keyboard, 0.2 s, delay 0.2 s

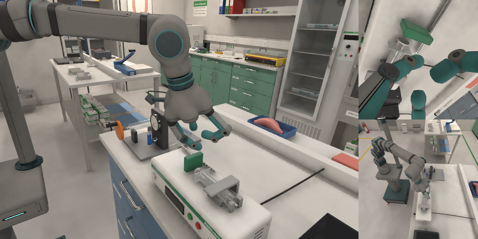R 55 302 515, 26 95 17, 79 -31 52, 18, tips 0 0 179, 25 14 132, -24 15 132. Camera 1400, 1 41 91, 100 -2 0

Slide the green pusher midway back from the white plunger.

> d3 f15 w1
